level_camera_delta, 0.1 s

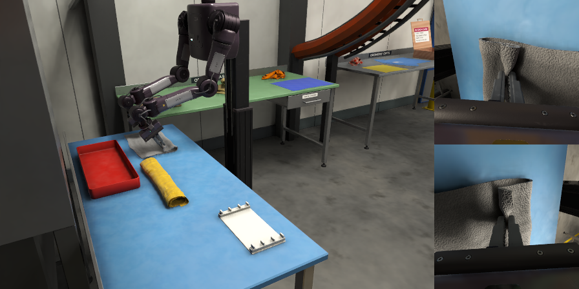R -407 645 1781, 44 87 22, 78 -50 37, 5. L -299 646 1566, 44 87 23, -78 50 -37, 5. Base. Camera 677, -1 39 92, 100 3 0

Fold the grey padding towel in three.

R499501499500500500539 L499501500500500500539 B500500500
